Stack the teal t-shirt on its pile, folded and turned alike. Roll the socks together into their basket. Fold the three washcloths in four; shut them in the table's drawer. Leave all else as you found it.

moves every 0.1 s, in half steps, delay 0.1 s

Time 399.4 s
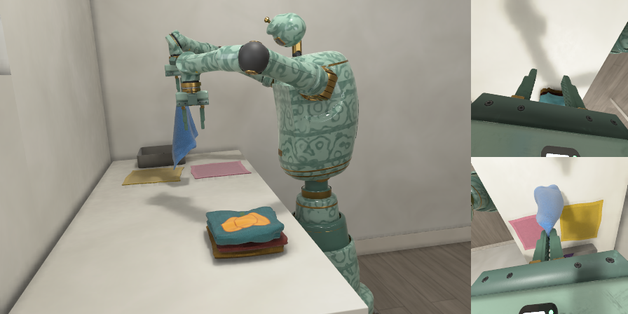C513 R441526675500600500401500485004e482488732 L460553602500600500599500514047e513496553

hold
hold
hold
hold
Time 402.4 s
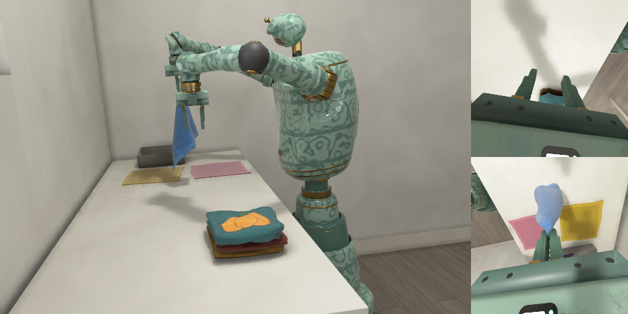C513 R441526675500600500401500485004e482488732 L460553602500600500599500514047e513496553

hold
R502498500500506500500 L503500505502498502497
R502498500500516500500 L504502511506496503500
R502498498500524500500 L506504515509494505500
R502498498500528502500 L505504517511494508500
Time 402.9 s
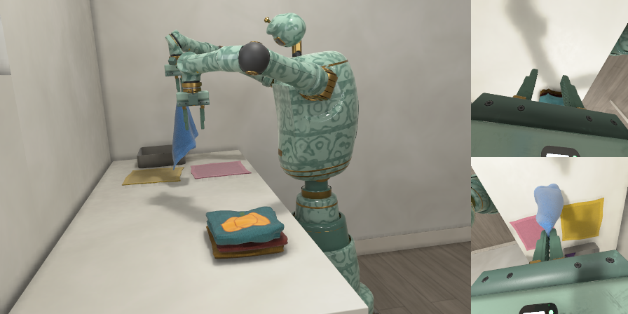C513 R441526675500600500400500491004e482488732 L460553603499600502599501515044e514497552

R502500498500532502500 L503504519511492508500
R504500501500534502500 L505504521511492508500
R504500501500534500500 L505504521511492508497
R502498500500532500500 L503502521511492508500
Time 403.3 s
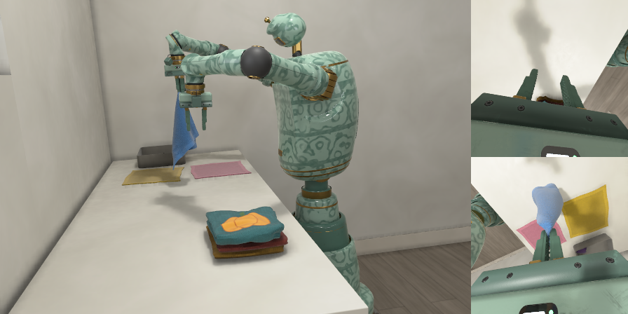C513 R442526675500600500401500513004e483486732 L461554607493599509598505521044e515500550

R502498498500532500500 L501502520511492508500
R502498498500534502500 L501504520513492508500
R502498500500534502500 L503504521513492508500
R502498498500534502500 L503502519511492508500
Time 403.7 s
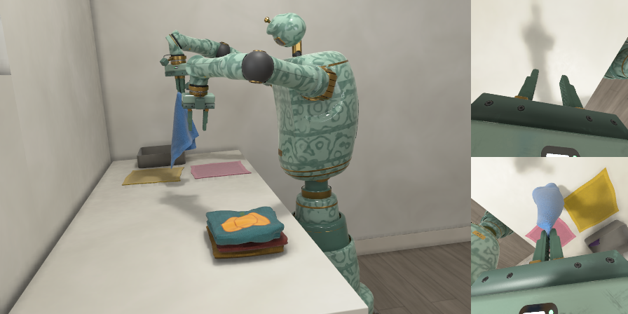C513 R442526675500600500407500537004e484483732 L461555612486598517596509527041e516503547

R504500499500534500500 L501502518511492508497
R504498499500532500500 L499504520511492508500
R502498500500532500500 L499502520511492508500
R502498500500532502500 L499502520511492508500
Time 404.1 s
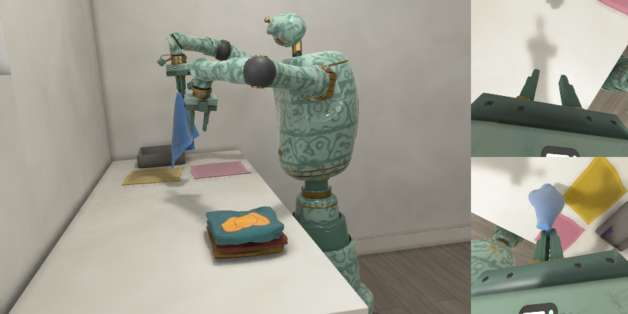C513 R442526674500600500418500558004e486481731 L461556616480595524593511534038e517506545

R502500498500534502500 L499502520513492508500
R502498498500534502500 L499500520513494508500
R502498498500532500500 L497500520511494508500
R504500499500532500500 L497502520511492508497
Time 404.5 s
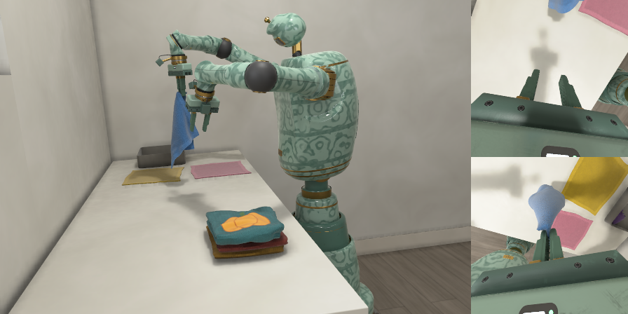C513 R443526674500600500435500576004e487479731 L461556620473591530591513540038e518510544

R502500500500534500500 L497502520511492508500
R502498500500534502500e499502504 L497500520511492508500
R502498498500532502500 L497500520513494506500
R502500498500532500500 L495498519513494506500
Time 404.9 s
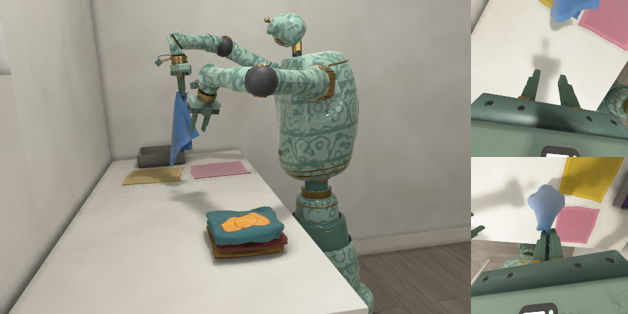C513 R443526674500600500455500589004e488478730 L460557624466587536587515547035e518513544

R502498498500532500500e501498496 L495500519513494506500
R502498498500532502500 L495500519513494506497
R502500500500534502500e499502504 L495500521516494504500
R502500500500534502500 L495498521516496504496
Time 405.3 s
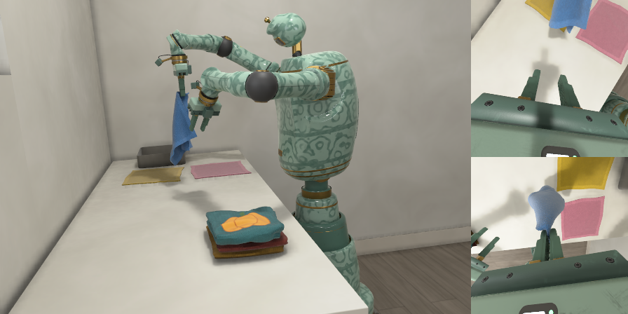C513 R443526673500600500477500597004e488477730 L459557628461582542584513552035e518517543

R504500499500532500500 L493500519513496506500
R504498499500532500500e500502502 L491500519513494506500
R502498498500534500500 L491498521513494506500
R502500500500534502500 L491498521513494506500
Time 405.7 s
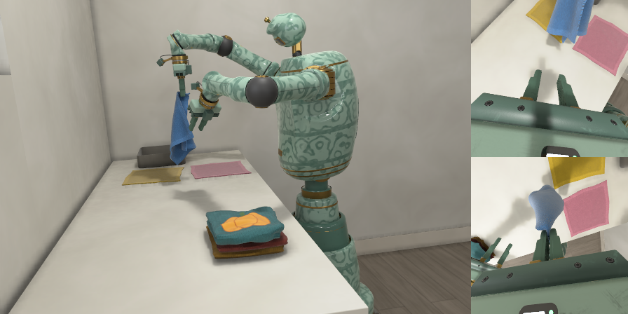C513 R444526673500600500501500600004e488477730 L457557632456576549582511556031e518520543

R502500498500532502500e502498500 L491498521513496506497
R504498499500532500500 L491498519513496506500
R502498498500534500500e498502498 L489498519513494506500
R502498498500532502500 L489498521513494506500
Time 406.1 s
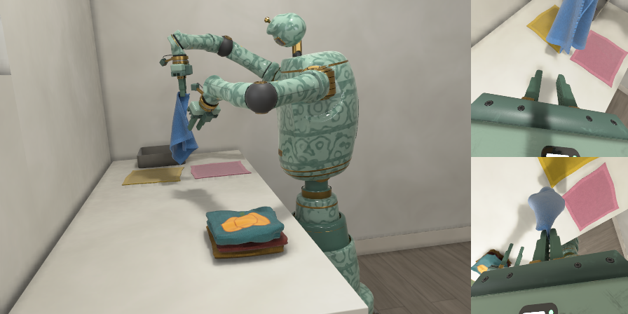C513 R444526673500600500525500597004e488477730 L455557637452569554579508560028e517525544

R502500498500532502500e496506501 L489498521515494506500
R502500500500532500500e493510503 L487498520516494504500
R502500500500534500500 L487498520514496504497
R502498498500534502500 L487498520513496506500
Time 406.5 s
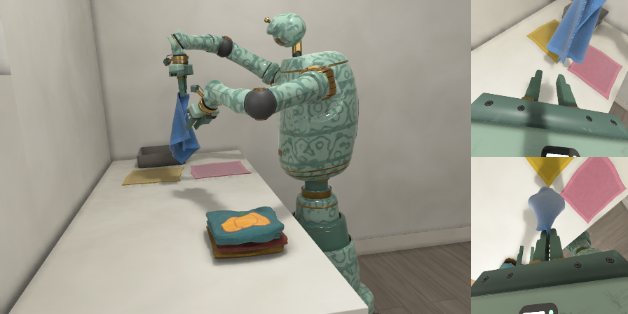C513 R444526673500600500547500588004e487478730 L452557641447561559576505565028e516529545

R504498499500532502500 L487498518513494506500
R504500499500532500500 L487496518513494506500
R502498498500526500500 L488498514511496506500
R500498500500518500500 L492498511508496503500
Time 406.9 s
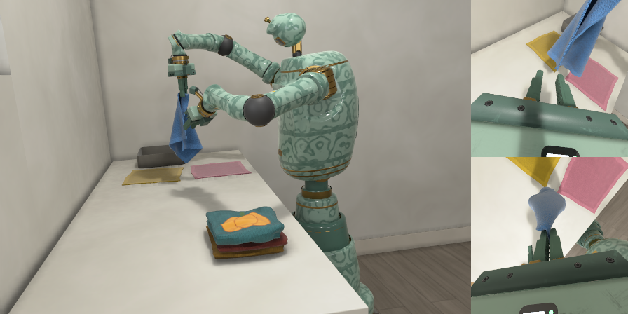C513 R445527672500600500567500574004e489476729 L449556645442553562574501568025e515534548

L497498506
L500498502
hold
hold
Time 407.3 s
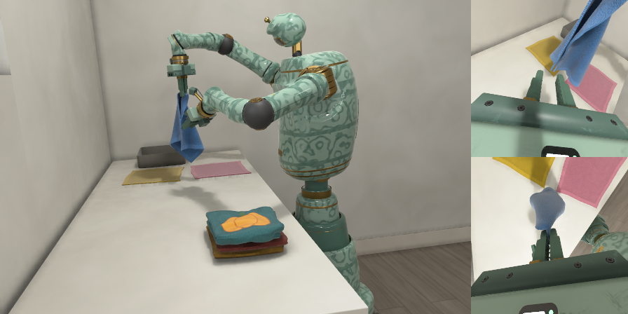C513 R445526672500600500572500569004e489475729 L447556646440550563572500569025e515536549

R502500500500502500500
hold
hold
hold
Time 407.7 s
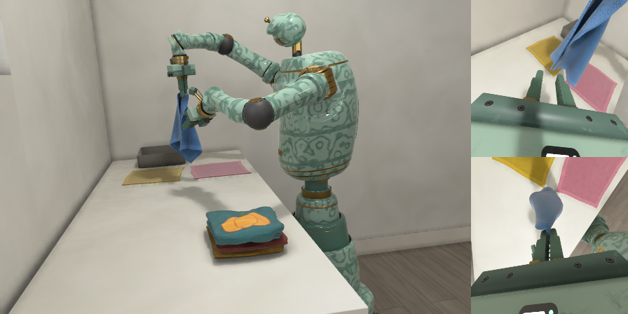C513 R445527672500600500573500569004e489475729 L447556646440550563572500569025e515536549

hold
hold
hold
hold
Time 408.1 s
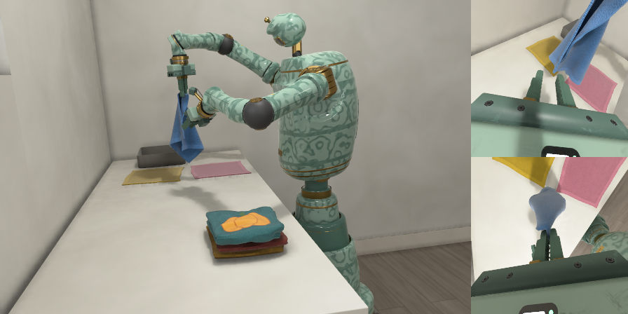C513 R445527672500600500573500569004e489475729 L447556646440550563572500569025e515536549

hold
hold
hold
hold
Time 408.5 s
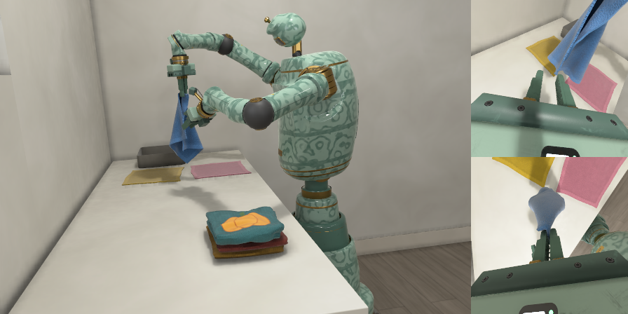C513 R445527672500600500573500569004e489475729 L447556646440550563572500569025e515536549

hold
hold
hold
hold
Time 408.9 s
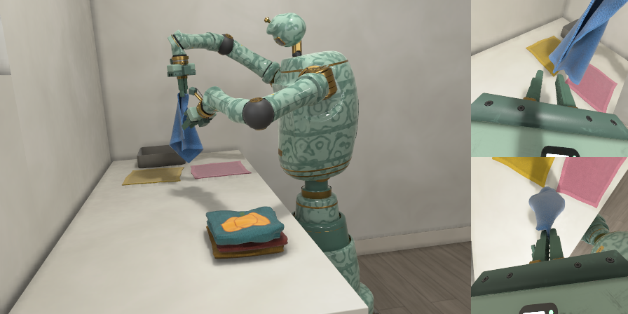C513 R445527672500600500573500569004e489475729 L447556646440550563572500569025e515536549

hold
hold
hold
hold
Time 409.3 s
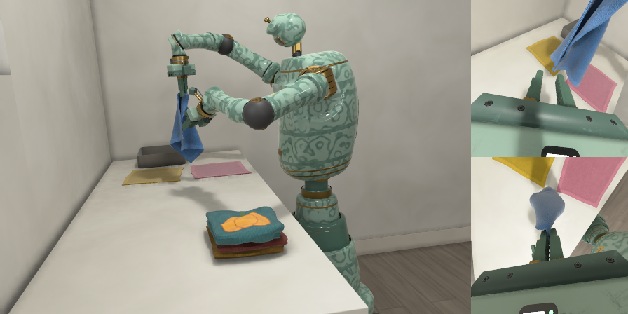C513 R445527672500600500573500569004e489475729 L447556646440550563572500569025e515536549

hold
hold
hold
hold
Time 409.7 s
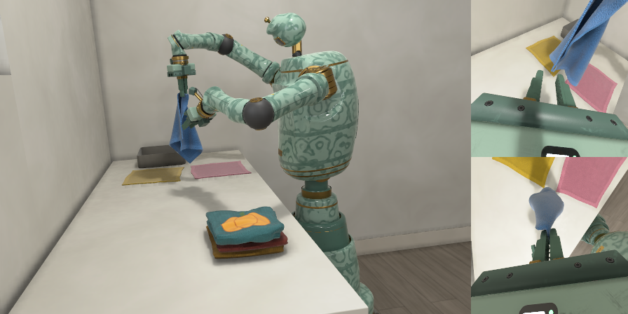C513 R445527672500600500573500569004e489475729 L447556646440550563572500569025e515536549

hold
hold
hold
hold
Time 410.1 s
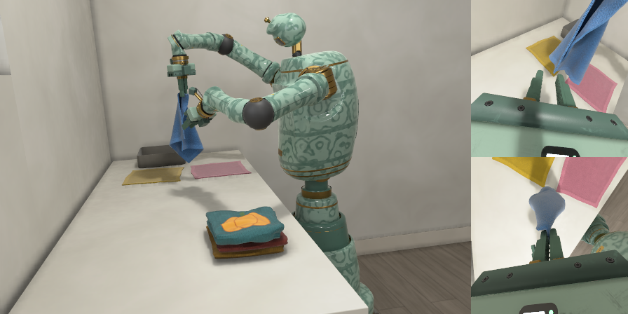C513 R445527672500600500573500569004e489475729 L447556646440550563572500569025e515536549

hold
hold
hold
hold
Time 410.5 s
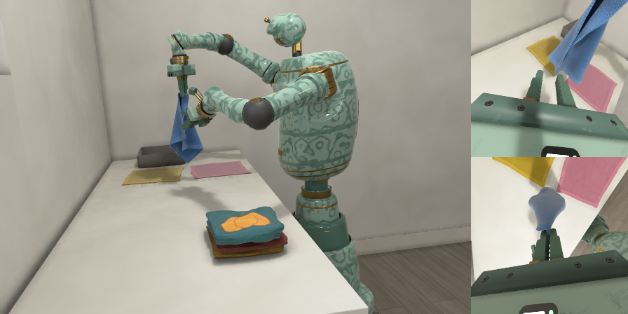C513 R445527672500600500573500569004e489475729 L447556646440550563572500569025e515536549

hold
hold
hold
hold
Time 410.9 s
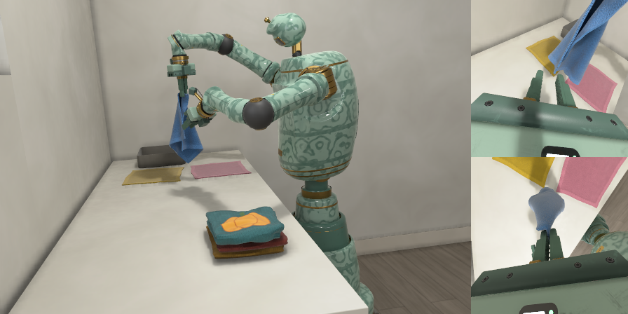C513 R445527672500600500573500569004e489475729 L447556646440550563572500569025e515536549

hold
hold
hold
hold
